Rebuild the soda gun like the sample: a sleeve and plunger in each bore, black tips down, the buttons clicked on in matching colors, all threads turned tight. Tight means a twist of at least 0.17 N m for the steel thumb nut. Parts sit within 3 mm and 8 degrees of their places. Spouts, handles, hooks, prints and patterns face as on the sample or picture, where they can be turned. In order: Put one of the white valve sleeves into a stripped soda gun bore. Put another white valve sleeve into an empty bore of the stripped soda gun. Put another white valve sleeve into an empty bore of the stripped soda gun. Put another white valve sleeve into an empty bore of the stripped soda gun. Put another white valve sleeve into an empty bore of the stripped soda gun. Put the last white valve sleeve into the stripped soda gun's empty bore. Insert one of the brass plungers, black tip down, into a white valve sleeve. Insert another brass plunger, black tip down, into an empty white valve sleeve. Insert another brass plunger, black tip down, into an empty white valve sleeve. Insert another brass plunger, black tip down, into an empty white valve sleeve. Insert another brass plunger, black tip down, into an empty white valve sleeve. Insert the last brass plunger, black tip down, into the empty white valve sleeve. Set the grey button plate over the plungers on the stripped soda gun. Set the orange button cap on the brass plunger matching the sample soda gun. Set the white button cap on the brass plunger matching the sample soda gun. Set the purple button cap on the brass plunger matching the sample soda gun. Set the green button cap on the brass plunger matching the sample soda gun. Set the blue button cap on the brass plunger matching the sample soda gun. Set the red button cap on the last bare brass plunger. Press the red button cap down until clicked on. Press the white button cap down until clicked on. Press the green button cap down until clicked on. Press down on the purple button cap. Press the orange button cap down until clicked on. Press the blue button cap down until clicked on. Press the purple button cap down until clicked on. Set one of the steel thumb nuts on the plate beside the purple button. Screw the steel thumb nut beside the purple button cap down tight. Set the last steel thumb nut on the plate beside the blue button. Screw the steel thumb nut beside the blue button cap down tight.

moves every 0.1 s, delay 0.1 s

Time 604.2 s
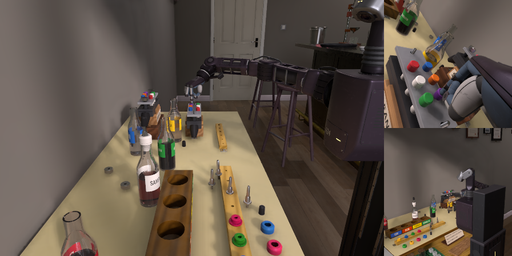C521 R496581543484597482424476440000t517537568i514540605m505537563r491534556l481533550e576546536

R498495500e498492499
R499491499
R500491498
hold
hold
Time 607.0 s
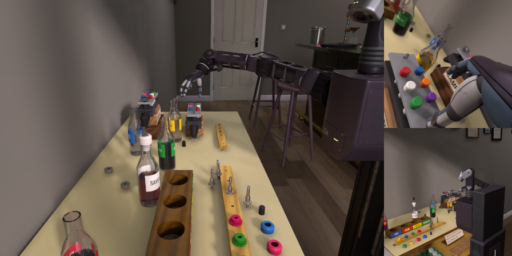C521 R497569546489598485418483445066t513501605i519578606m505581606r491534556l482533550e576540535

R506456511504511494500t500512500i500490500m500489500
R504466509503509495500t500505500i500489500m500489500e493474489
R503482505t500503500i500494500
Rt500507499i500501499m500500499r500500499
R501500499t500501500i500497500m500498500r500499500
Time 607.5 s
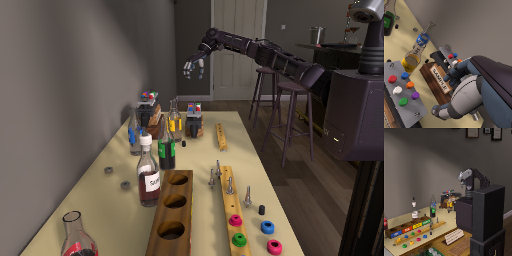C521 R499555551494599490411490455043t513512605i520568605m505568605r491534555l482533550e574530532

Rt500499500i500499500m500498500
Rt500503500i500495500m500495500r500500499l500500499
Rt500501500i501500500m500499500r500501500l501500500
R501500498t500506499i500497499m500498499
Rt500500499i500499500m500499500r500500501
Rt500499500
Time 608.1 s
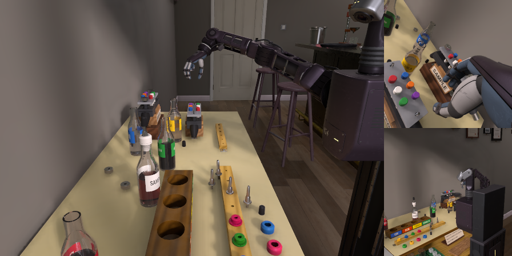C521 R499555551494599490411490455035t513516604i520564605m505565605r492534555l482533550e574530532

hold
hold
B500502503
B499509514
B496519531
B494529548
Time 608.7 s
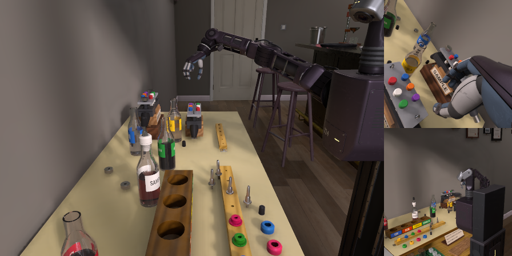C521 R496556546494599490413490453037t512514604i520564605m505564605r492534556l483533550e570530526

B492536559
B492538562
B492536559
B493531552
B495523538
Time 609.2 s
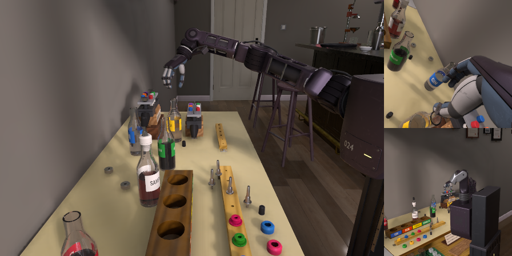C521 R478555494497599489425490435037t512514604i520564605m505564605r492534556l483533550e554530492

B497512520
B502505511
B508507518
B515515535
B521523551
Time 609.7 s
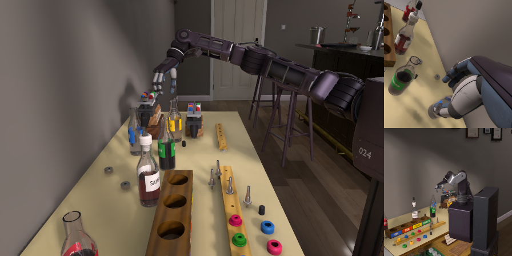C521 R471556476497599488431490428037t512514604i520564605m505564605r492534556l483533550e546530478

B525528560
B526529564
B524527559
B520522548
B514515533
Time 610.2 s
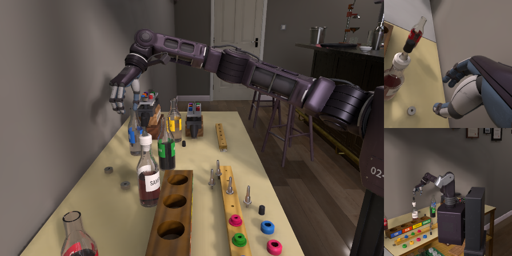C521 R451555417500599489449491415037t512514604i520564605m505564605r492534556l483533550e524530439

B506507516
hold
hold
hold
hold
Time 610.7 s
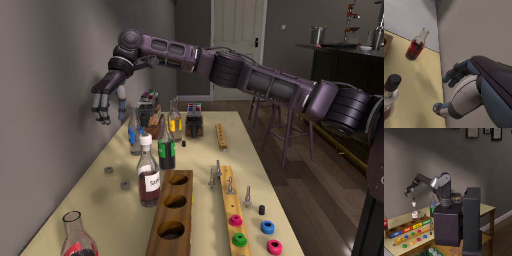C521 R449555408500599488452490413037t512514604i520564605m505564605r492534556l483533550e522530434

hold
hold
hold
R501510503501502500500
R500523506503505499500
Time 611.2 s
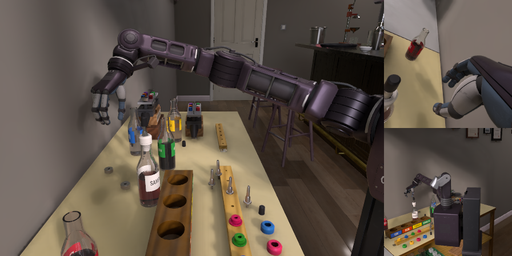C521 R449555407500599489452490413037t512514604i520564605m505564605r492534556l483533550e522531435

R500535511504508498500
R499543514505510498500
R499547515506511498500
R499548515506511497500
R499547514505511497500
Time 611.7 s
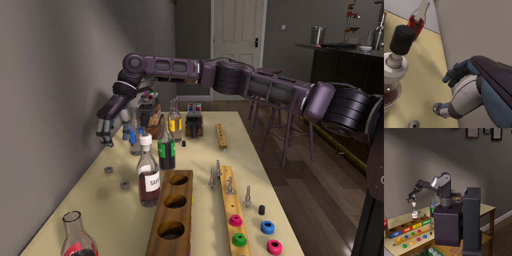C521 R448577414503600497438500421037t512514604i520564605m505564605r492534556l483533550e525540443

R499548514506511498500
R499548513506510498500
R500546512506510498500
R500537508504508498500
R501525503502505499500
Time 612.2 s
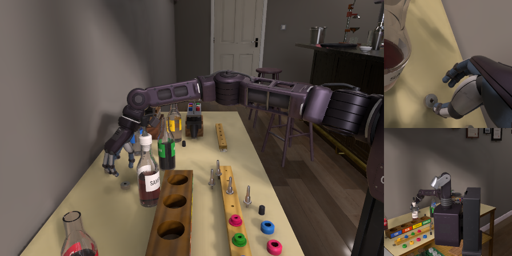C521 R447602422509599507425511435037t512514604i520564605m505564605r492534556l483533550e524547444

R501513500
hold
hold
hold
hold
hold
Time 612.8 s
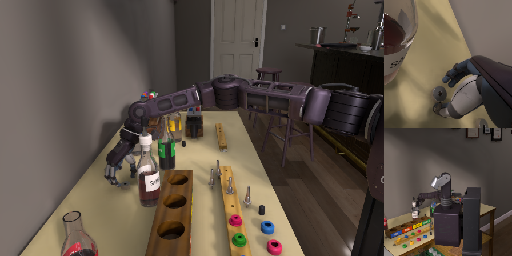C521 R447607422509599507423512437037t512514604i520564605m505564605r492534556l483533550e524548443

R501498500
hold
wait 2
R501505499
R501510499
R500510499
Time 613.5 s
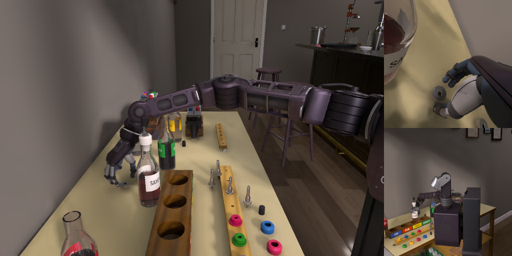C521 R447609422509599507423512437037t512514604i520564605m505564605r492534556l483533550e524549443

R500507499t500505500i500495500m500495500
R501504499
Ri500495500m500495500
Rt500504500i500495500m500495500
Rt500504500i500495500m500495500
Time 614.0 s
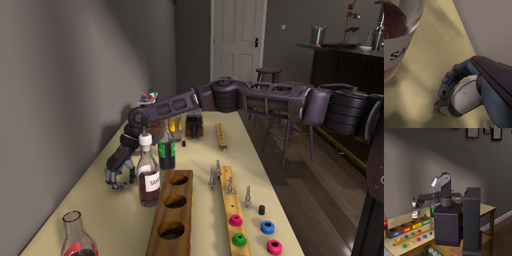C521 R447612422509599507423512437027t513519604i520558605m505559605r492534556l483533550e523550442

Rt500504500i500495500m501495500
Rt500499500i500500499m501495500
Rt500502499i500498499m500499499
Rt501511498i499495499m499497498r500500499l500500499
Rt502519495i499491498m499494497r500500497l500500498
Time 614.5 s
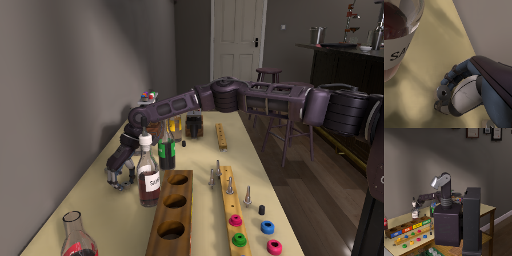C521 R447612422509599507423512437023t512519604i520556605m505554605r492534556l483533550e523550442

Rt502517496
Rr500500497l501500498
Rt501515496i498490497m500493497l501500498
Rr500500498
Rt501516495r500500498l500500498
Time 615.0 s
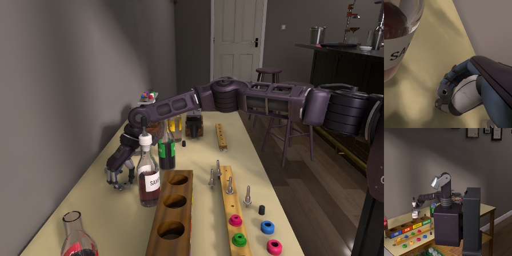C521 R447612422509599507423512437020t513522604i520555605m505554605r492534552l483533547e523550442

Rm500493497r500500498l500500498
Rt501517495r500500498
Ri499489497m500492497r500500498l500501498
R502494499t502518495r500501498
R502487499
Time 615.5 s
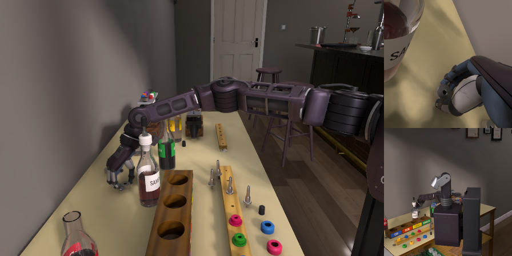C521 R447611422509599507423512437020t512522604i520555605m505554605r492534549l482533544e523549442

R501479498t502519494l500501499
R501473495
R502462492501499500500i498489496m500491497r500501499
R502453491501498500500t502520494i498488496l500501500
R502450491
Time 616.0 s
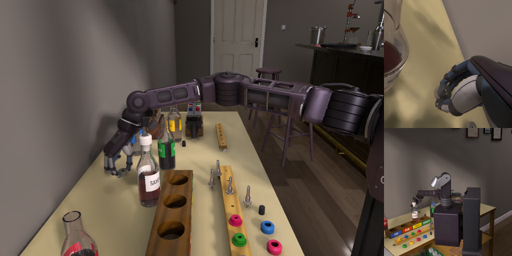C521 R447594419509599508424512436020t512522604i521555605m505554605r492535547l482535543e525544444

R502449490500499500500r499501499
R502449490500498500500e498479491
R502448490
R502448491500499500500
R502451491500499500500
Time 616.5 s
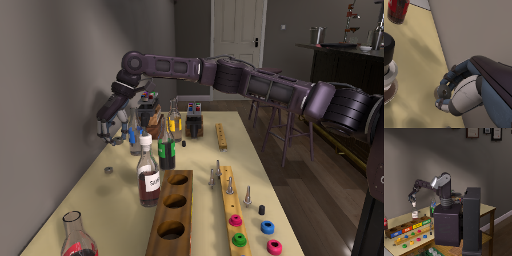C521 R447567415509599508425512435020t512522604i521554605m505554605r491536547l482535543e523534439

R501462492500498500500
R501473494
R501486497
hold
Rt503521493i497488496
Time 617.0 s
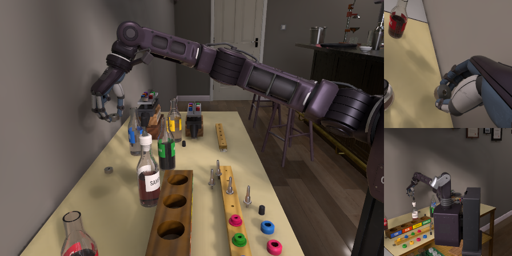C521 R447555412509599508426512433020t512522604i521554605m505554605r491536547l482535543e522528433

hold
R502499499
hold
B498498496
B492493483
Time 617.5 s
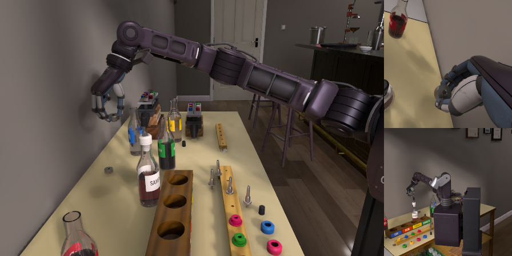C521 R447555413509599508426512434020t513522604i520555605m505554605r491536547l482535543e522528434

B485486465
B478479450
B473475440
B471474438
B472476440
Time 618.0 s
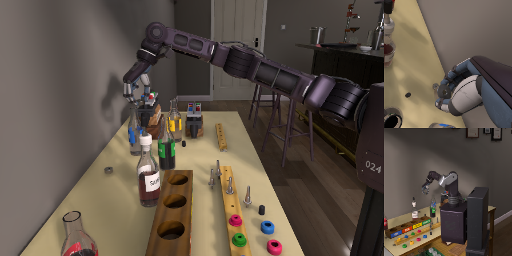C521 R462555462510599506415512449020t513522604i520555605m505554605r491536547l482535543e540528468

B477480450
B484486464
B493493482
B499494489
B503488481
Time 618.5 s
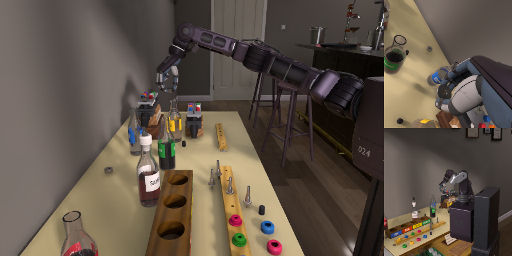C521 R477554490510599505410512459020t513522604i520555605m505554605r491536547l482535543e554528487

B504478463
B504469448
B504463439
B504462437
B503465440
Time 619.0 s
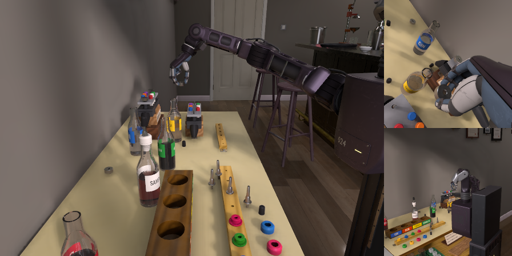C521 R490555534512599503403512477020t513522604i520555605m505554605r491536547l482535543e565528516

B503472451
B502481467
B501491485
hold
hold
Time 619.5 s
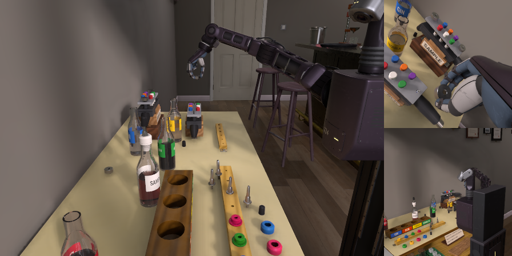C521 R502555557512599501401512487020t513522604i520555605m505554605r491536547l482535543e575528531

hold
hold
hold
hold
hold
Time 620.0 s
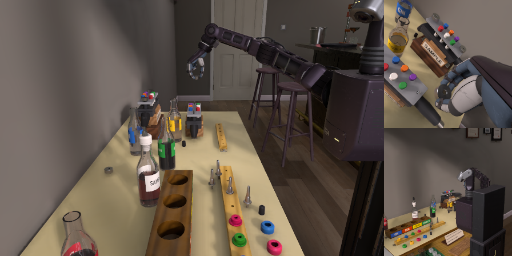C521 R502555556512599502402512487020t513522604i520555605m505554605r491536547l482535543e575528531

R497521494500499500500
R494544490500498500500
R494555490t502520494
R495552492500499500500
R498532495500499500500
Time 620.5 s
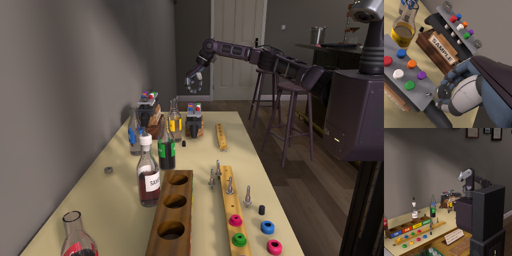C521 R499576553512599502402512485020t513522604i520555605m505554605r491536547l482535543e578537535

hold
hold
hold
R501499499499500501500
R501500499498500503500
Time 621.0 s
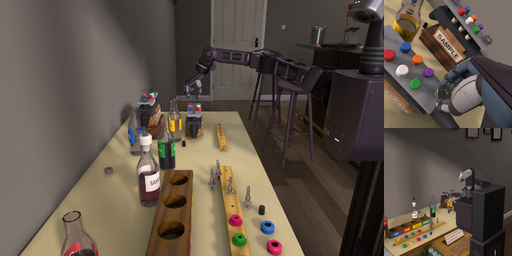C521 R499579553512599501402512485020t513522604i520555605m505554605r491536547l482535543e578539535

R501501500496500505500
R501502500
R501504500
R501504499
R501504498
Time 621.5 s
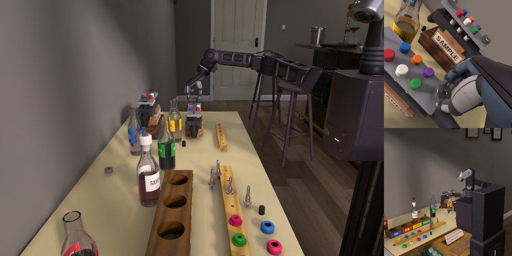C521 R499580553507600498402507484020t513522604i520555605m505554605r491536547l482535543e580541536

R501505498
R501504499
R501502499
R501500498
hold
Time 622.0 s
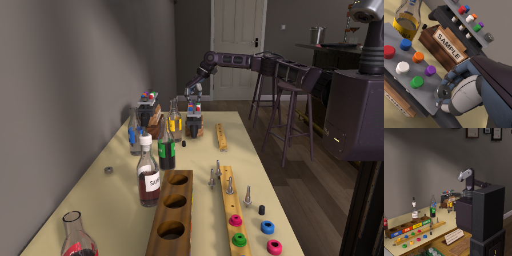C521 R499582553507600498401507484021t512521604i520555605m505554605r491536547l482535543e580541537

hold
Rt501510497i499493498m500496498
Rt501500500i500499500m500499500
Rt500498500i500502500m500502500
Rt500496500i500504500m500504500
Rt500491500i500510500m500511500r500500501l500500501
Rt500493500m500512500r500498505l500498504
Rm500507500r500499504l500499503
Rt500499500i500501500m500501500r500498503l501498504
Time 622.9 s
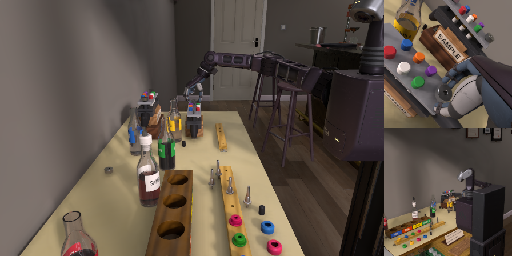C521 R499582553507600498402507484040t512513604i520565606m505566606r491534550l481534545e580541537

Rr500500504l501499503
hold
R498499498501500502500t501501500
R493499497502500506500r500500502l500500501e504499501
R492499494502500507500l500500501
